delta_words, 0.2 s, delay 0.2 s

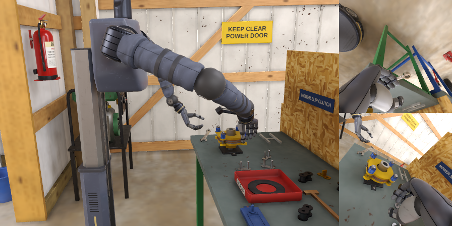R 315 427 1230, 7 98 19, 36 -20 91, 17, tips 15 31 125, 21 63 126, 4 63 125, -12 63 122, -28 65 110. L 182 488 1728, 98 14 -13, 16 -97 18, 26, tips 15 -26 125, 21 -67 125, 4 -67 125, -13 -67 122, -28 -69 110. Base. Camera 553, -1 24 97, 100 3 0

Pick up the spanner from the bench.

R right 0 close 1t500500500i500500500m500500500r500501500 L right 6 down 53 away 25 tipaway 9 cw 11 tipright 3 close 1t500499500i500501500m500500500r500500500l500500500 B500500500
